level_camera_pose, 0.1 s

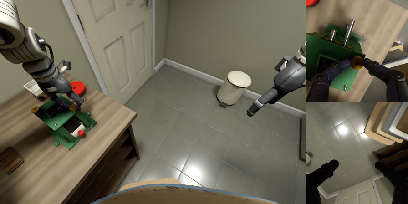R 300 315 219, 0 100 0, -89 0 -46, 69, tips 0 -43 146, 0 42 147. L -287 411 284, 0 100 0, 99 0 -16, 19, tips 0 18 145, 0 -18 146. Base. Camera 571, 0 80 59, 100 0 0
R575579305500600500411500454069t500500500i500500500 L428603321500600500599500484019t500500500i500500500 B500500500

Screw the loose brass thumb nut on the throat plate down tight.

L428603321500600500579500439004t500488495i500519492
